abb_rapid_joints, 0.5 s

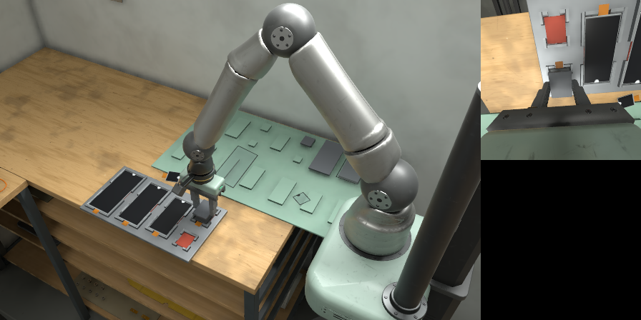R joints 4 36 16 119 -21 27 -62, 475 69 48, 1 0 -100, 100 -1 1, 43. Torso joints 590. Base. Camera -19 728 990, 36 -63 -69, -87 -49 -1
MoveAbsJ [4.5,36.2,16.0,119.2,-21.0,26.8,-61.9], vmax, fine, tool0;
g_MoveTo 42.9;
Set_torso [590.1];
Set_base [0.0,0.0,0.0];

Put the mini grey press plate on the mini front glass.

MoveAbsJ [3.9,38.7,15.1,118.7,-21.7,25.2,-61.4], vmax, fine, tool0;
g_MoveTo 33.1;
Set_base [0.0,0.1,0.0];
